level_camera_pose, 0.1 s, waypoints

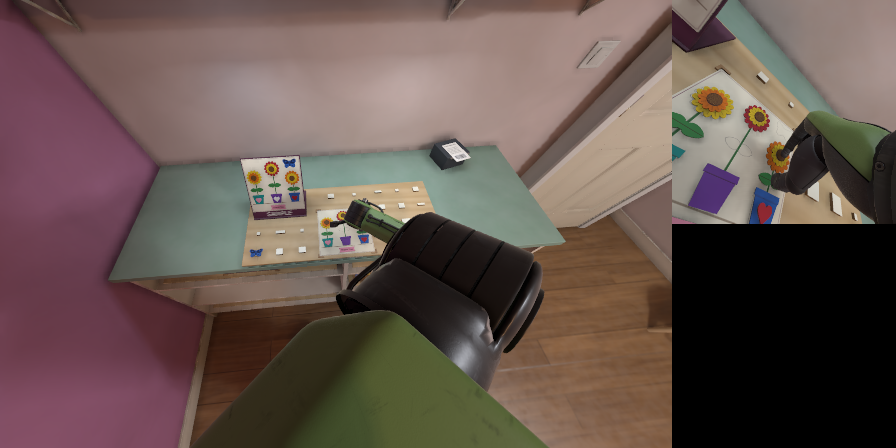R 95 720 460, 23 97 -5, 2 5 100, 16, tips 15 25 124, 15 68 125, 6 44 74, -10 40 66. Base. Head -46 58. Camera 758, 0 84 54, 100 0 0
R524680365523597495502505600016t500500500i500500500m500500500r500500500 B500500500 E500500

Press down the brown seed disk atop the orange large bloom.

R524674365523597495501504600015t500501500i501501501r500500499 E503500
